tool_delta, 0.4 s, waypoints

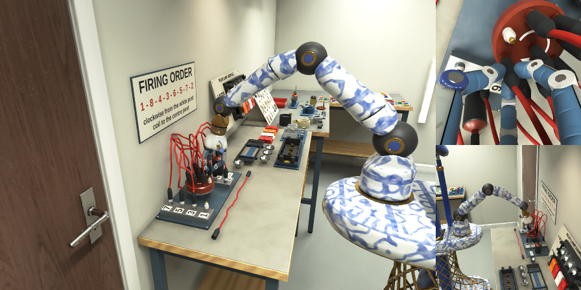R -42 494 1002, -22 97 4, -93 -22 30, 10, tips 0 -12 145, 13 8 146, -10 6 145. Base. Camera 623, -1 37 93, 100 3 0

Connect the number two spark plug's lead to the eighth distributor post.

R501494517499500500518t501527482i463478467m533482471 B500500500
